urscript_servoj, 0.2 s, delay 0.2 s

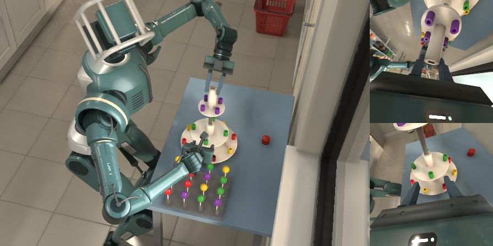R joints 49 60 -62 120 -71 45 -49, 383 -73 142, 5 86 -51, 100 -5 1, 61. L joints 110 48 -91 111 -48 64 -30, 385 53 316, -9 -66 -75, 100 -4 -9, 34. Torso joints 333. Base. Camera 579 -1319 1577, -15 68 -72, 97 23 2
servoj([0.8606, 1.0406, -1.0875, 2.0951, -1.2328, 0.7770, -0.8548]) # right
rq_move(113) # right
servoj([1.9179, 0.8455, -1.5852, 1.9421, -0.8384, 1.1154, -0.5318]) # left
rq_move(177) # left
set_torso([0.333])
set_base([0.000, 0.000, 0.0000])

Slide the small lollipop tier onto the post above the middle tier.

servoj([1.8996, 0.8508, -1.5937, 1.9529, -0.8551, 1.0996, -0.5384]) # left
rq_move(255) # left
